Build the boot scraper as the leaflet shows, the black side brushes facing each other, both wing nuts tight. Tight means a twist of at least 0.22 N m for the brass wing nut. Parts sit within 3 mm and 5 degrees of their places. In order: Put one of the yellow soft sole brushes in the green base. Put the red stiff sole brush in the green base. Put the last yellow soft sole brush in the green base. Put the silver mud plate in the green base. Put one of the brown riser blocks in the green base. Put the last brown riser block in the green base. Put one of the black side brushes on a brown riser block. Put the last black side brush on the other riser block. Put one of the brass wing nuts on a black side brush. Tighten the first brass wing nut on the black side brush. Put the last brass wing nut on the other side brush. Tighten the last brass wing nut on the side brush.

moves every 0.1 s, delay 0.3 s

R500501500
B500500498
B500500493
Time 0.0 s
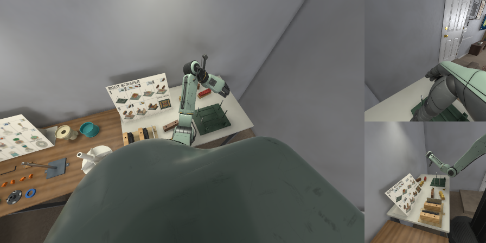C562 R561653396533581548582500443115t519487648i527625649m505626650r484626645e505647307

B500500485
B500500477
R501501500 B500500470
B500500464
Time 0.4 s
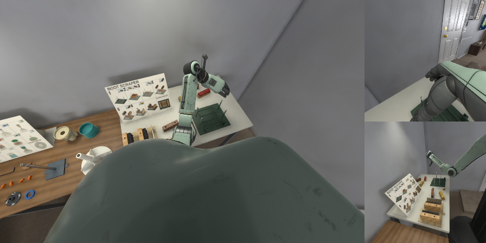C562 R562653396533581548582500443115t519487648i527625649m505626650r484626645e505647307

R501501499 B500500458
B500500453
B500500448
B500500444
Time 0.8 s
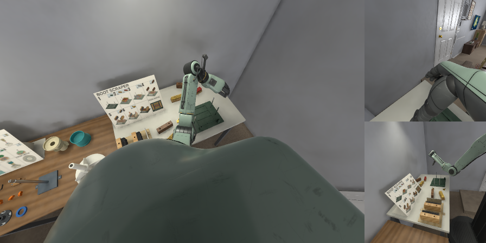C562 R562653396533581548582500443115t519487648i527625649m505626650r484626645e504647307

R501501500 B500500440
B500500437
B500500435
B500500435
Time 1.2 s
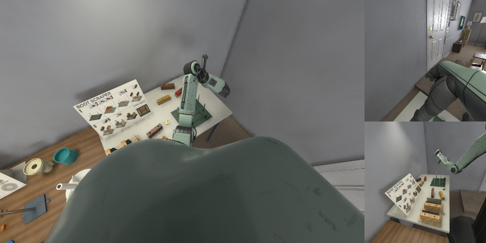C562 R562653396533581548582500443115t519487648i527625649m505626650r484626645e504647306

B500500434
B500500435
B500500436
B500500438
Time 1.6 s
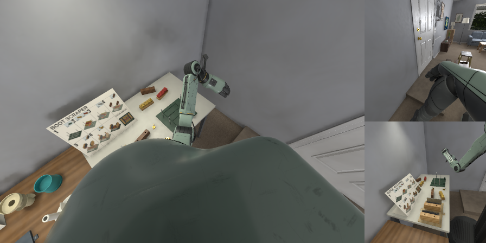C562 R562653396533581548582500443115t519487648i527625649m505626650r484626645e504647306

B500500441
B500500445
B500500449
R499501500 B500500454
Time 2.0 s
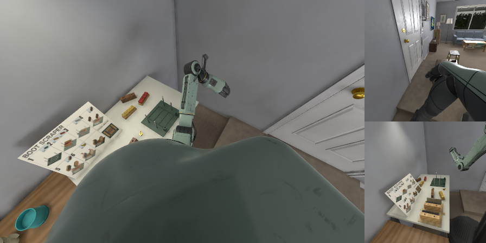C562 R562653396533581548582500443115t519487648i527625649m505626650r484626645e504647306

B500500460
B500500466
R499501500 B500500473
B500500480
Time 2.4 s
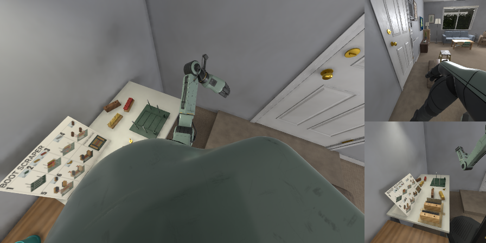C562 R562653396533581548582500443115t519487648i527625649m505626650r484626645e504647306

R499501500 B500500487
R498501500 B500500494
B507500499
B520500500
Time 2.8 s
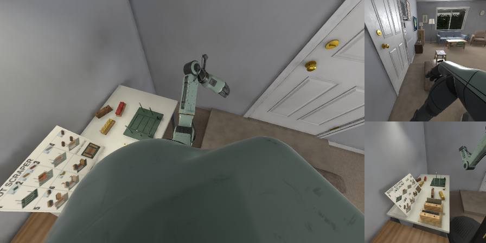C562 R562653396533581548582500443115t519487648i527625649m505626650r484626645e505647307

B532500500
B539500501
B539500501
B532500500
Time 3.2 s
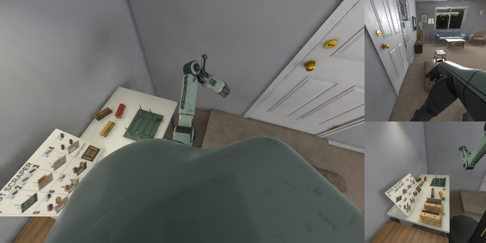C562 R561652397533581548582501443115t519487648i527625649m505626650r484626645e505647307

B518500500
R503499496
hold
hold
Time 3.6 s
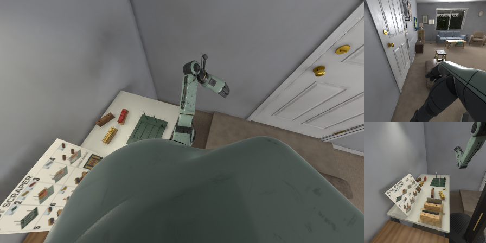C562 R562653396533581547582499443115t519487648i527625649m505626650r484626645e507647304

hold
hold
hold
hold
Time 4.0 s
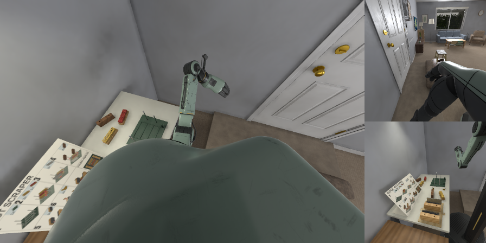C562 R561653397533581548582500443115t519487648i527625649m505626650r484626645e505647307

R499501498500499500500
R492502497498496499500t500503501i500496501m500496500r500496500
R483504496496493498500t500507501i500493501m500493500r500493500
R476504493494490498500t500510501i500491500m500490500r500490500
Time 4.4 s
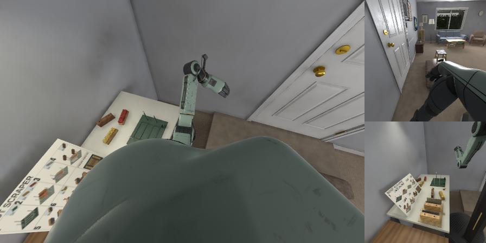C562 R561653396533581548582500443115t519487648i527625649m505626650r484626645e505647307

R472504491493487498500t500510500i500491500m500490500r500490500
R475505491494488498500t500510500i500491500m500489500r500490500
R479505493496490498500t500510500i500490500m500489500r500490500
R486503496497493499500t500511500i500489500m500489500r500490500
